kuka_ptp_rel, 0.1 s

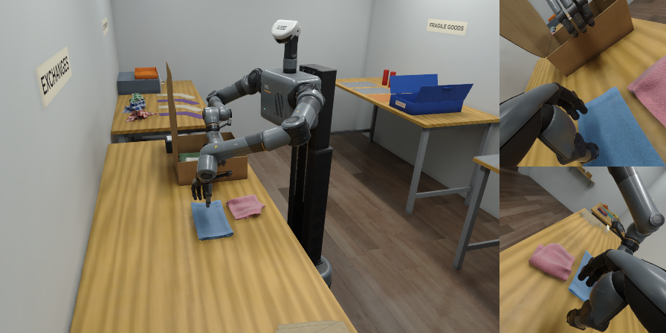R joints 35 56 -55 134 60 -53 0, 409 3 165, 1 9 -100, 23 97 9, 52, tips 17 12 124, 27 81 125, 6 81 125, -16 81 121. L joints 61 60 -75 88 119 -54 -71, 554 173 80, -1 0 -100, 8 100 0, 52, tips 17 -12 124, 27 -81 125, 6 -81 125, -16 -81 121. Torso joints 717. Base. Camera 1053 1481 860, -43 -80 -41, -88 47 1

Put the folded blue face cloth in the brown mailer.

R: PTP_REL {A1 0.03, A2 -0.03, A3 -0.01, A4 -0.09, A5 0.06, A6 0.01, A7 -0.05}
R: GRIP(51.7)
L: PTP_REL {A1 0.86, A2 -1.20, A3 1.04, A4 -3.52, A5 0.95, A6 -4.19, A7 -3.39}
L: GRIP(51.9)
